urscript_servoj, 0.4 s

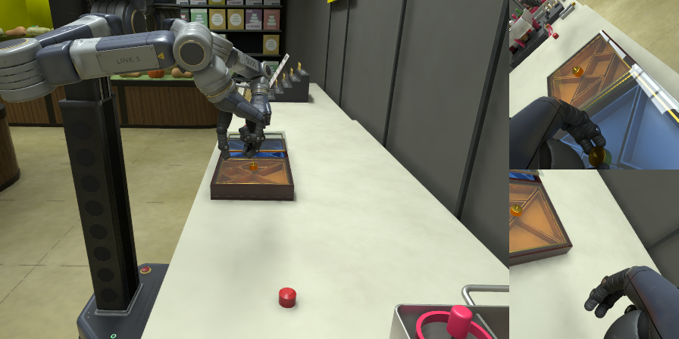R joints 101 76 -86 104 95 -70 -35, 373 -396 198, -7 -5 -100, 82 57 -9, 36, tips 15 21 124, 24 72 125, 6 72 125, -10 40 66, -22 39 60. L joints -44 75 112 97 -51 -106 -149, 398 120 90, 0 -5 -100, -1 100 -5, 16, tips 15 -33 124, 23 -64 125, 5 -64 125, -10 -42 56, -22 -41 51. Torso joints 631. Base. Camera 426 -1132 445, -2 93 -36, 100 3 1
servoj([1.7659, 1.3179, -1.5092, 1.8217, 1.6497, -1.2213, -0.6111]) # right
rq_move(159) # right
set_thumb([0.015, 0.021, 0.124]) # right
set_index([0.024, 0.072, 0.125]) # right
set_middle([0.006, 0.072, 0.125]) # right
set_ring([-0.010, 0.040, 0.066]) # right
set_little([-0.022, 0.039, 0.060]) # right
servoj([-0.7738, 1.3125, 1.9475, 1.6904, -0.8887, -1.8426, -2.5952]) # left
rq_move(213) # left
set_thumb([0.015, -0.033, 0.124]) # left
set_index([0.023, -0.064, 0.125]) # left
set_middle([0.005, -0.064, 0.125]) # left
set_ring([-0.010, -0.042, 0.056]) # left
set_little([-0.022, -0.041, 0.051]) # left
set_torso([0.631])
set_base([0.000, 0.000, 0.0000])

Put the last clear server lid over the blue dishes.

set_ring([-0.010, 0.040, 0.065]) # right
servoj([-0.7607, 1.2784, 1.9729, 1.6566, -0.8652, -1.8296, -2.5984]) # left
rq_move(252) # left
set_thumb([0.017, -0.053, 0.117]) # left
set_index([0.022, -0.053, 0.122]) # left
set_middle([0.005, -0.055, 0.121]) # left
set_ring([-0.011, -0.042, 0.056]) # left
set_little([-0.021, -0.041, 0.051]) # left
set_base([0.000, 0.000, -0.0002])
